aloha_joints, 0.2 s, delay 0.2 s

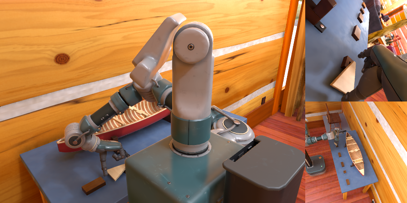R joints 103 8 -127 82 -73 107 -28, 487 -87 43, -30 -14 -94, -5 -99 16, 71, tips 15 -12 123, 15 105 124, 6 44 74, -10 40 66, -21 39 60. Torso joints 667. Base. Camera -201 312 650, 70 -60 -40, -66 -75 -3
[1.804, 0.131, -2.223, 1.423, -1.275, 1.866, -0.484, 0.74, 0.015, -0.012, 0.123, 0.015, 0.105, 0.124, 0.006, 0.044, 0.074, -0.010, 0.040, 0.066, -0.021, 0.039, 0.060, 0.667, 0.000, 0.000, 0.000]

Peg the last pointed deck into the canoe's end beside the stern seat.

[1.773, 0.125, -2.233, 1.410, -1.296, 1.843, -0.477, 0.56, 0.015, 0.001, 0.124, 0.015, 0.098, 0.125, 0.006, 0.044, 0.074, -0.010, 0.040, 0.066, -0.021, 0.039, 0.060, 0.667, 0.000, 0.000, 0.000]
